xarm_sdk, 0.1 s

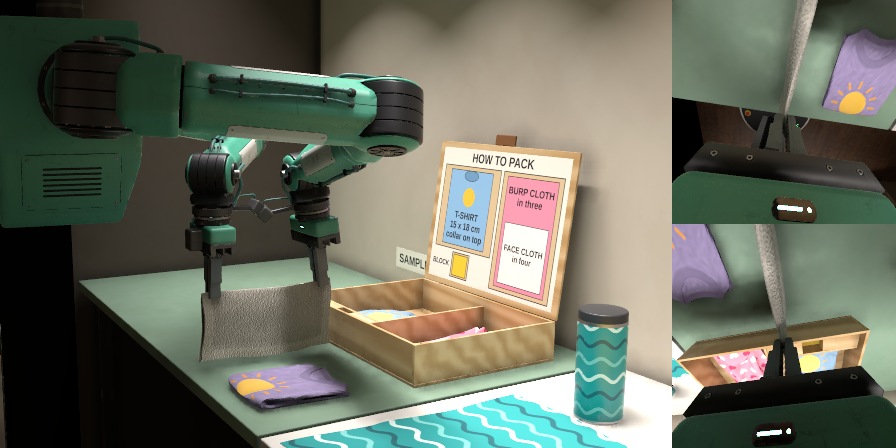R 506 29 142, 14 1 -99, -11 99 0, 4. L 294 11 141, -1 1 -100, 9 -100 -1, 6. Base. Camera -74 -1432 493, 38 91 -15, 92 -39 0
right.set_servo_cartesian([505.7, 29.3, 141.5, -179.7, 7.9, -173.7])
right.set_gripper_position(33)
left.set_servo_cartesian([293.9, 11.0, 141.1, -179.6, 0.4, 5.5])
left.set_gripper_position(45)
base.move(0.0, 0.0, 0.0)

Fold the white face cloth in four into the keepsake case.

right.set_servo_cartesian([506.0, 30.1, 141.6, -179.7, 8.0, -173.7])
right.set_gripper_position(23)
left.set_servo_cartesian([293.7, 11.5, 141.3, -179.7, 0.4, 5.5])
left.set_gripper_position(52)
base.move(0.0, -0.1, 0.0)
